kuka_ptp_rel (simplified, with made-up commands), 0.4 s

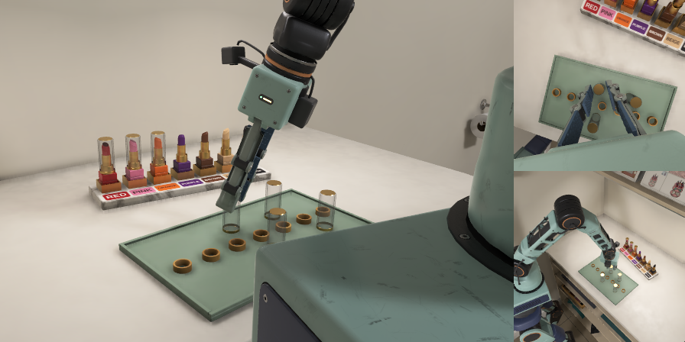R joints 35 38 28 122 3 13 -62, 494 -5 68, 24 25 -94, 72 -70 0, 32. Torso joints 404. Camera -92 263 328, 84 -43 -34, -44 -90 4

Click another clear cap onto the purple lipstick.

PTP_REL {A1 -0.10, A2 0.37, A3 -0.15, A4 -0.13, A5 -0.09, A6 -0.20, A7 -0.04}
GRIP(20.9)
